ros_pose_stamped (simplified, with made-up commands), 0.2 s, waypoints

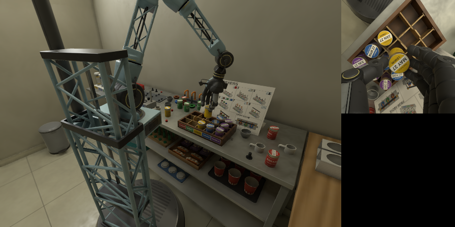R 419 -308 972, -3 18 -98, 86 50 7, 41, tips 0 -32 175, 30 27 177, 0 33 178, -30 27 177. Base. Camera -435 -510 1367, 78 43 -46, 47 -88 -3
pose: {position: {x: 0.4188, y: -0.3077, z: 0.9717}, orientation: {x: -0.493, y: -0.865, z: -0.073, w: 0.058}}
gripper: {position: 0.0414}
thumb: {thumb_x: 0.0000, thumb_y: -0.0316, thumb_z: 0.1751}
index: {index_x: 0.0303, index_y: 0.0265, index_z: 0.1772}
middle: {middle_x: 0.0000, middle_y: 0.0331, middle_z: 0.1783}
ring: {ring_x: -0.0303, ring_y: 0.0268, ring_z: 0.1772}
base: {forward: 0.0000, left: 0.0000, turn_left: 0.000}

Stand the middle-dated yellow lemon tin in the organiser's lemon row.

pose: {position: {x: 0.4184, y: -0.3008, z: 0.9640}, orientation: {x: -0.491, y: -0.866, z: -0.072, w: 0.057}}
gripper: {position: 0.0266}
thumb: {thumb_x: 0.0000, thumb_y: -0.0278, thumb_z: 0.1742}
index: {index_x: 0.0303, index_y: 0.0270, index_z: 0.1773}
middle: {middle_x: 0.0000, middle_y: 0.0267, middle_z: 0.1770}
ring: {ring_x: -0.0303, ring_y: 0.0270, ring_z: 0.1773}
